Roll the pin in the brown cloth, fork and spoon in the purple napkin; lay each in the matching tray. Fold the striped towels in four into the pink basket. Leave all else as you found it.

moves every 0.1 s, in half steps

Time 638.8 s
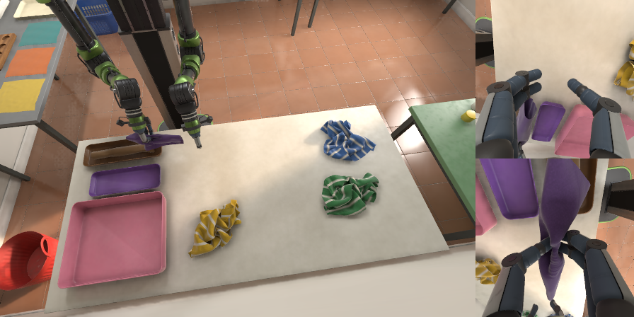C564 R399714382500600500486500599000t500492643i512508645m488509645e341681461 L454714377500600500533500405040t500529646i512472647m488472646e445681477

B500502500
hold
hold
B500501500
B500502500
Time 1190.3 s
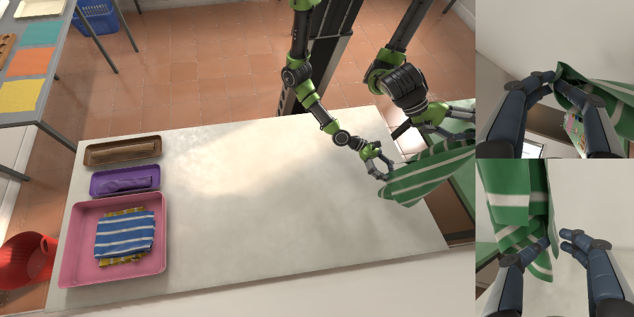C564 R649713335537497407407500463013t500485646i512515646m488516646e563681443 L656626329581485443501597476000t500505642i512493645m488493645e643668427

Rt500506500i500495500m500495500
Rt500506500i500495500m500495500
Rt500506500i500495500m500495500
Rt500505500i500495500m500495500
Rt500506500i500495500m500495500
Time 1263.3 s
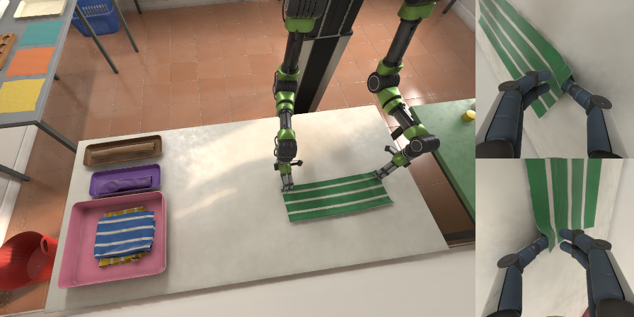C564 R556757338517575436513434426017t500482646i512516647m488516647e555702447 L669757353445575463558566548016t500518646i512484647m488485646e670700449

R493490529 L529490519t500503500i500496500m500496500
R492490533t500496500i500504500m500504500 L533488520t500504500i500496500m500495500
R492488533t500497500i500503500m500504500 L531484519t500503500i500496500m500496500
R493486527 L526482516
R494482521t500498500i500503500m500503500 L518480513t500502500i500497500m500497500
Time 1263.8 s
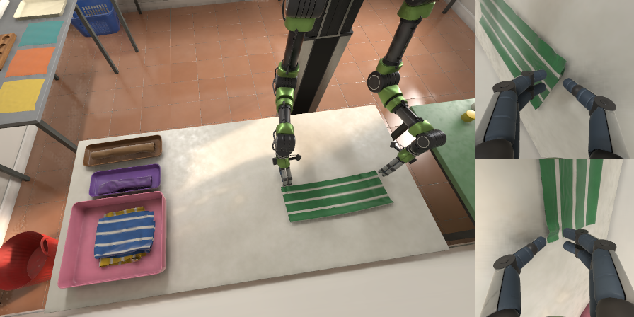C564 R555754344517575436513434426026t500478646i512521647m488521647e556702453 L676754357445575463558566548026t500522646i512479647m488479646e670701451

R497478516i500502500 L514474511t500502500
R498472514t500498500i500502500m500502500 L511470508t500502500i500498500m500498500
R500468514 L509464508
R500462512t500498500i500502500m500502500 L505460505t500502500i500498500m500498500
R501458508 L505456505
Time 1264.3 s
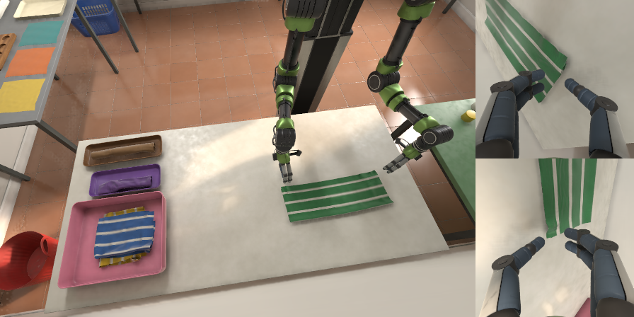C564 R554749347517575436513434426031t500475646i512523647m488524647e556702455 L678748358445575463558566548031t500525646i512476647m488476646e671701452

R501458506t500498500 L503456505
R501462504t500499500i500501500 L502462502t500501500
R502470502 L500470502
R502482502 L500482502
L500490502
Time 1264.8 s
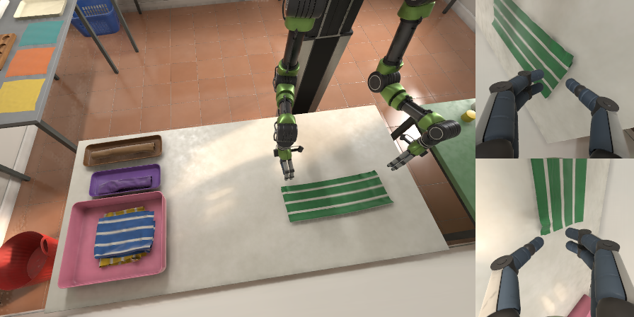C564 R555742348517575436513434426034t500474646i512525647m488525647e556702455 L679741359445575463558566548034t500526646i512475647m488475646e671701451

hold
hold
hold
R500498498501506496500 L498498502500494502500
R501496494501510492500m500501500 L493496503501486504500
R502492486500518486500 L487494506501474506500
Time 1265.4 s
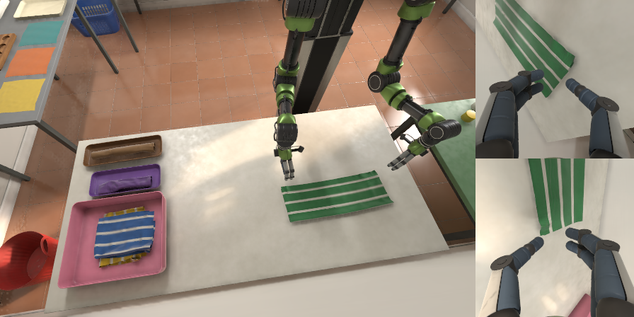C564 R555741347517575436510434425034t500474646i512525647m488525647e556702455 L678740359445575462556566549034t500526646i512475647m488475646e671701452

R505492481499522482500t500499500i500501500 L481494505499464508500t500501500i500499500m500499500
R508492477500526478500 L477494506498458510500
R508490475502528478500 L475492506498456512500
R510490475504528476500 L473492506500456512500
R512490476504528476500i500501500m500501500 L473492504502458512500i500499500
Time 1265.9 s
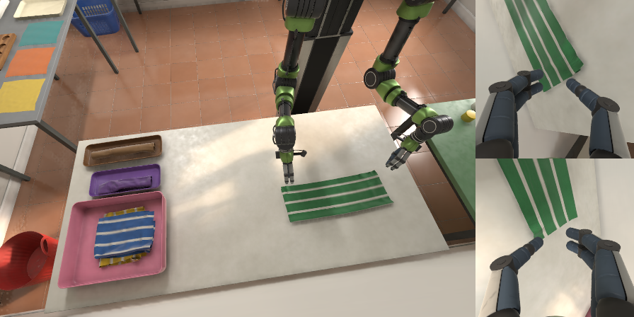C564 R556740343516573434489435425035t500473646i512526647m488526647e556702451 L674739359453571448538569561036t500527646i512474647m488474646e668702459

R514492476506528477500 L473492502502460512500
R514492474506526479500 L473494504504460513500
R516492476508524479500 L471494503504462513500
R516492476508524479500t500499500 L471494501506462511500t500501500m500499500
R518494477510522479500 L469494501506464511500
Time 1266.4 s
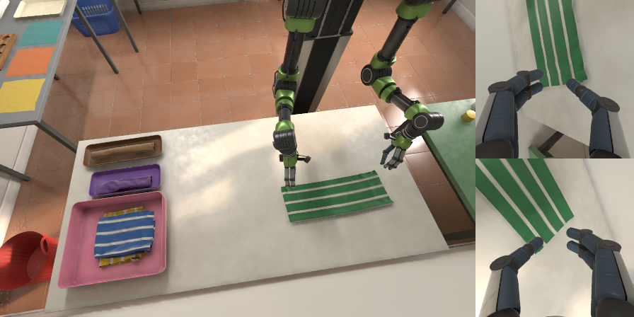C564 R559738337515574434462443427036t500473646i512526647m488526647e555702445 L668738359465569437509570571036t500527646i512474647m488474646e666702464

R518494477510522479500 L469494501506464511500
R520494477511520482500 L469496501506466511500
R520494479511520482500t500499500i500501500m500501500 L470496499508466513500i500499500m500499500
R522494479513518484500 L470496499508466512500
R522494479513518484500 L470496499508468512500t500501500m500499500
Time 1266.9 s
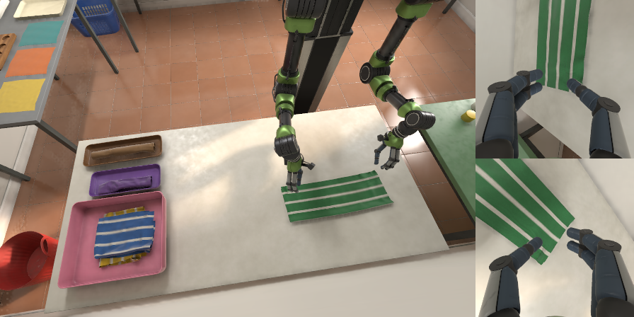C564 R563737332515577438445454430038t500472646i512527647m488527647e554702439 L663737359475570433487566574038t500528646i512473647m488473646e665702466

R524494480513518484500m500501500 L470496499508468512500i500499500
R524494480515518484500 L468496499510468512500
R526496480514516486500 L468494499510470512500
R526496480516516488500t500499500i500501500m500501500 L468494497511470510500t500501500i500499500m500499500
R528496480516514488500 L468496497511470510500
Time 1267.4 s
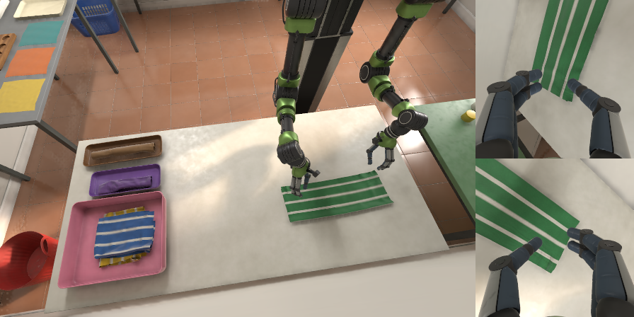C564 R569737327516582445431469434039t500471646i512527647m488528647e554700431 L656736358486574434462558573039t500529646i512472647m488472647e665702466

R528494480516514488500 L468496497512470510500
R527496482516514490500 L466498496512472510500
R527496482518514491500t500499500i500501500m500501500 L468498497512472510500i500499500m500499500
R527498482517512493500 L466498496512472510500
R529496483517512493500 L466496496512472510500
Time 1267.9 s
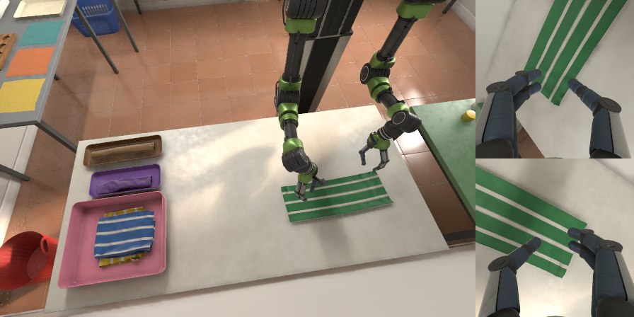C564 R574736323517587453423481439041t500470646i512528647m488528647e555698423 L650736357494579438445549568041t500530646i512472647m488472647e664702463

R529496483519512495500 L466496496513472508500
R531496483519512495500i500501500 L466498496515472509500t500501500m500499500
R531496483519510495500 L466498496515472509500
R531498483519510497500 L464498494515472509500
R531498485520510499500 L464498494515472507500
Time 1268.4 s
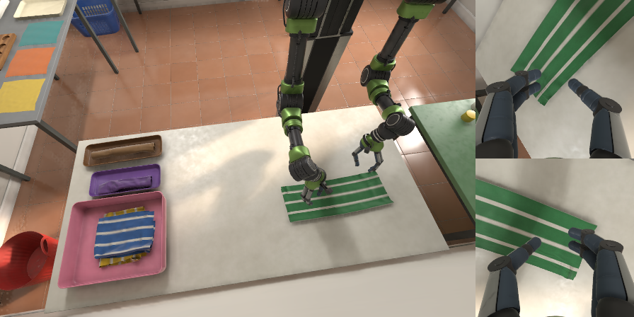C564 R581736319516592465417494444042t500470646i512529647m488529647e556695414 L642736356502585447428537558042t500530646i512471647m488471647e663702458

R531496485520510499500t500499500m500501500 L464496494515472507500t500501500i500499500
R533496485520510501500 L466496494515472507500
R535496486520510501500i500501500 L464498494515470507500m500499500
R539498484522510504500m500501500 L463500494515468507500i500499500
R545500485521512506500 L459502491515466509500
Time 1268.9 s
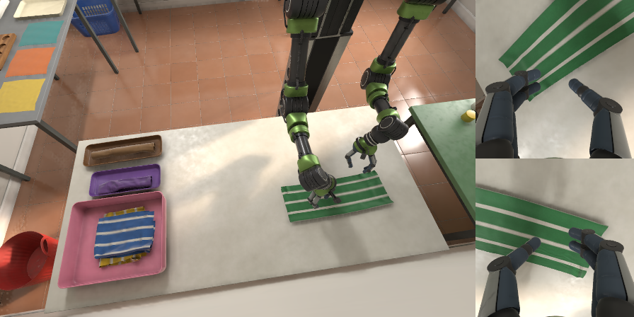C564 R587736316514596477414500449043t500469646i512530647m488530647e559690405 L635736354507590457416529546044t500531646i512470647m488470647e661701452

R553504487519512507500 L455504488514464511500
R561506488519514507500t500499500i500501500m500501500 L452506486514460511500t500501500i500499500
R567508489519514507500 L450508482514458512500
R571510489519516509500 L448512481514456512500m500499500
R571514489517516509500 L451516480514456514500
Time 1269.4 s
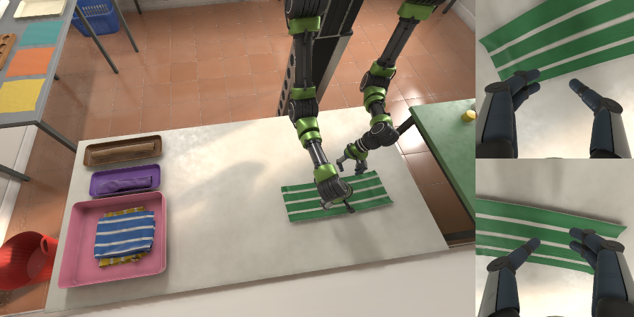C564 R600738313507600493409503459045t500468646i512531647m488531647e565683395 L624738351511595472404517520045t500532646i512469647m488470647e658699445

R570518491516516511500 L453520480512456516500
R566520491518516511500 L457522481512458516500
R562522494518516511500t500499500i500501500m500501500 L461522481510460516500t500501500i500499500m500499500
R553522497509518508500 L466524482510464514500
R542526501495518503500 L472528483508468513500
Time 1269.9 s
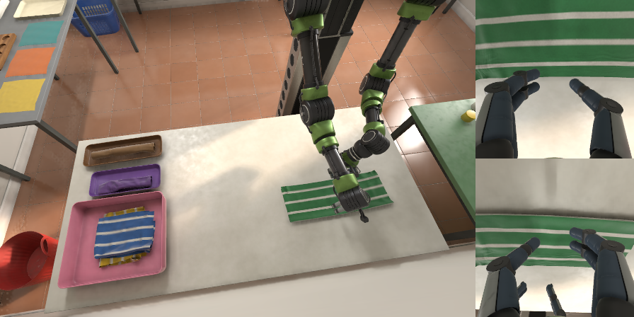C564 R614743311498600505404500471046t500468646i512531647m488531647e574672385 L615743347508598484401506491047t500532646i512469647m488469647e655697439

R530530503486516500500 L482532485504476511500
R518534503484514497500 L489536490503482509500
R510546502494510499500 L495548491505490507500
R504556503504504503500 L499556492508494503500
R502554502 L501556492508498501500
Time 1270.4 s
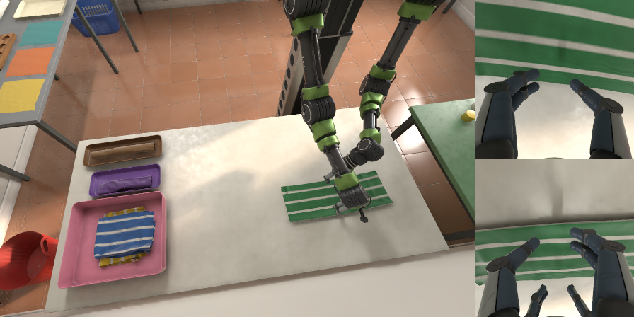C564 R618752311498600500402498480047t500468646i512531647m488531647e576674387 L612752344504599489402501478047t500533646i512469647m488468647e654696436

R499544506500498500500 L503546494508500501500
R499526506 L502528500
hold
hold
hold
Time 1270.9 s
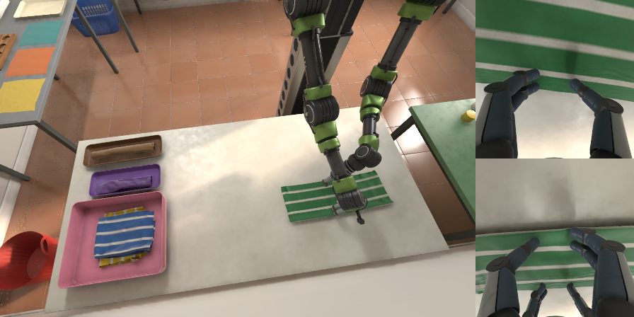C564 R618758311498600500402498479047t500468646i512531647m488531647e577671385 L612758343503600493402501478047t500533646i512469647m488468647e654695434

hold
R500498502
hold
hold
R499496506 L500498502
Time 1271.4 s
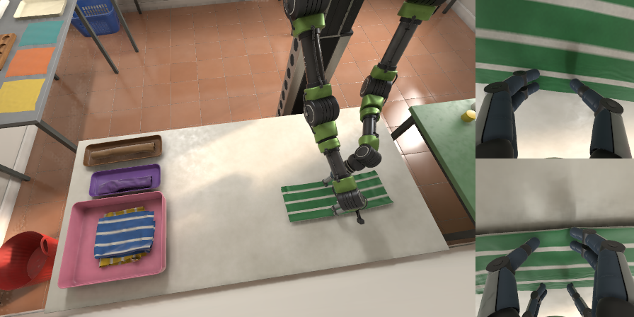C564 R618758311498600500402498479047t500468646i512531647m488531647e577671385 L612758343503600493402501478047t500533646i512469647m488468647e654695434

hold
hold
hold
R499498504 L500500502
R499500506 L500502502498500500500
R499502508 L499504504
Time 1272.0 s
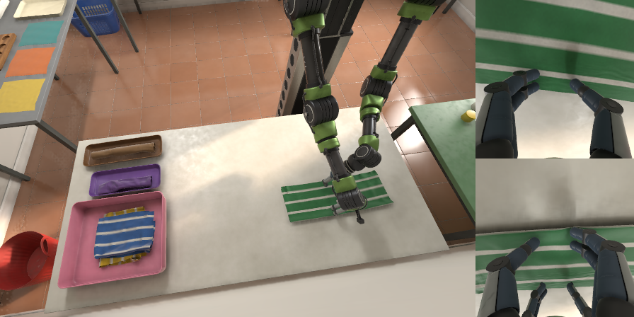C564 R618758311498600500402498479047t500468646i512531647m488531647e577672385 L612758343503600493402501478047t500533646i512469647m488468647e654695434

R499502508 L501504504496502499500
hold
hold
L500500502500500500500
R499498504
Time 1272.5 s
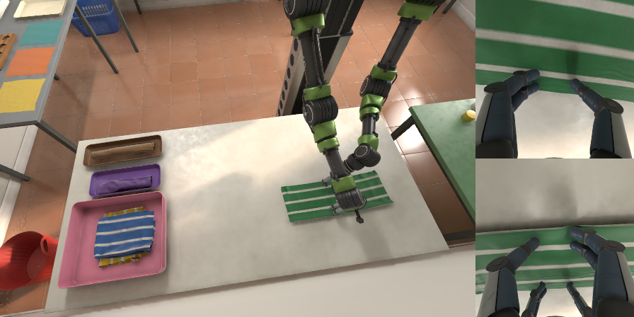C564 R618759312498600500402498479047t500468646i512531647m488531647e577672386 L612759343503600491402501479047t500533646i512469647m488468647e654695435

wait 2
R499498504
R499502504 L500502502
R499504504 L500504500
R499506504 L502506500
R500506502 L502506500
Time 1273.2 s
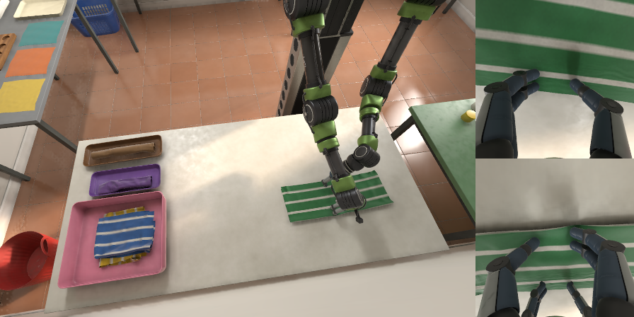C564 R617760312498600500402498479047t500468646i512531647m488531647e577672386 L612760343503600491402501479047t500533646i512469647m488468646e654695434

R499506504 L502506502
R500506502 Lt500499500m500501501
Ri500499500m500499500 L500504502
Rt500501500i500498500m500498500 Lt500497499i500502499m500501500
R499504504t500503499i500497499 Lt500494498i500505499m500504499
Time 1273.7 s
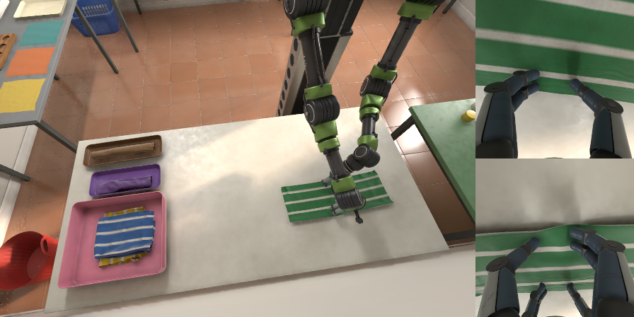C564 R618760312499600500402498479046t500468646i512531647m488531647e577670384 L612760343503600491402501479046t500532646i512469647m488469647e653695434

Rt500506499i500495499m500495499 Lt500491498i500507499m500507499
Rt500507499i500495499m500495499 L502504502t500493499
Rt500508499i500493499m500493499 Lt500494499i500505499m500506500
Lt500497500i500503500
L499504504t500499500m500502500
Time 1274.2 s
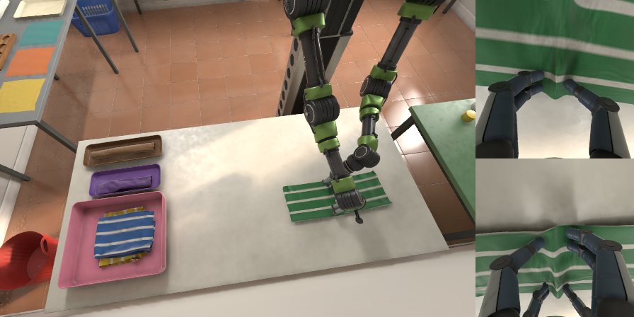C564 R618760312498600500402498479033t500475644i512526646m488526646e577671384 L613760343504600491402502479031t500523644i512476645m488475645e654695434

Rt500501500i500498500 Lt500503501i500499501m500500501
R499504504t500500501i500499501 Lt500506502i500496501m500497501
Rt500499501i500500501m500500501 L500504502t500506502i500495501
L500506502t500505501m500496501
L502506502t500505501i500498500m500496502
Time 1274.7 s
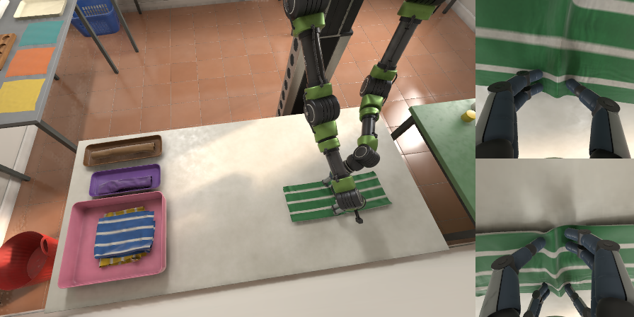C564 R618760312498600500402498479029t500477644i512523646m488524646e577670384 L612760343503600491402501479036t500527645i512473647m488474645e653695434

Rt500498501 Lt500503501i500501500m500497502
Rt500497501i500502501m500501501 Lt500503501i500501500m500497502
Rt500496501m500502501 Lt500498500i500502500m500499501
R499504506500500502500i500503501 L502506502500500498500t500493499i500505499m500503500
Rt500497501i500502501 Lt500489497i500508498m500506499
L501504504t500488497i500509498m500508499
Rt500499501i500500501m500500501 Lt500491497i500507498m500508498
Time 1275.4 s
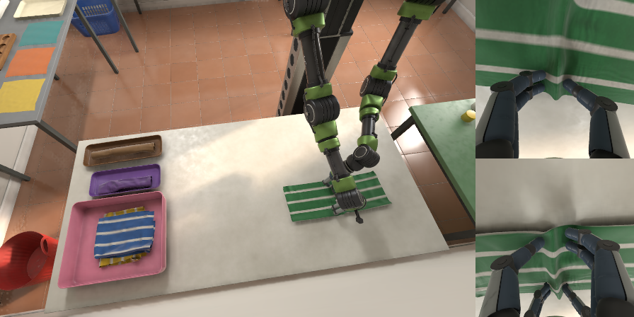C564 R618760312498600499402498479032t500475645i512524647m488524646e577671384 L613760343504600491402502479023t500520643i512480645m488479645e653695434

Ri500500501 L499504504t500496500i500504500m500505500
Rt500501500i500498500m500498500 Lt500500501i500501500m500502500
Rt500506499i500495499m500495499 L500504502t500504501i500498501m500498501
Rt500510498i500492498m500492498 Lt500506502i500496502m500496502
Rt500509498 Lt500507502i500495502m500495502
